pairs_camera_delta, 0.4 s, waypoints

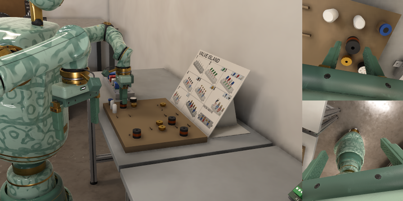R -186 66 798, -3 94 34, -55 27 -79, 110. L -126 -5 1416, -2 94 34, -31 -33 89, 46. Base. Camera 520, 3 -94 -34

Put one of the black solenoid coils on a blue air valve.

R: position x=+0 y=+0 z=+1 rotation rx=-0.2 ry=-0.8 rz=-0.2 | L: position x=+0 y=+15 z=+5 rotation rx=+0.0 ry=+0.0 rz=-0.2 | base forward=+0 left=+0 turn_left=+0.0
